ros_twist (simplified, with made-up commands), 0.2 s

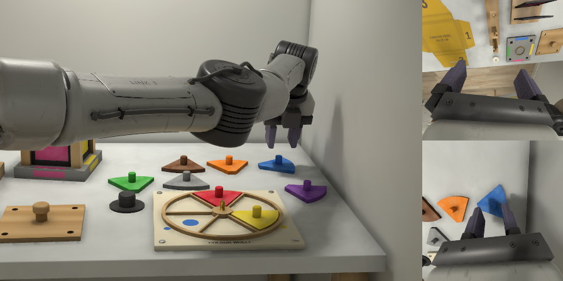R 443 -835 66, 33 -7 -94, -21 -98 0, 36. L 443 -68 288, 1 -2 -100, -52 -85 1, 94. Camera -666 -247 420, 89 -35 -28, -36 -93 3

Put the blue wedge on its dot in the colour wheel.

right_twist: {linear: {x: 0.007, y: 0.002, z: -0.015}, angular: {x: 0.00, y: 0.00, z: 0.00}}
right_gripper: {position: 0.036}
left_twist: {linear: {x: 0.000, y: 0.000, z: 0.000}, angular: {x: 0.00, y: 0.00, z: 0.00}}
left_gripper: {position: 0.094}
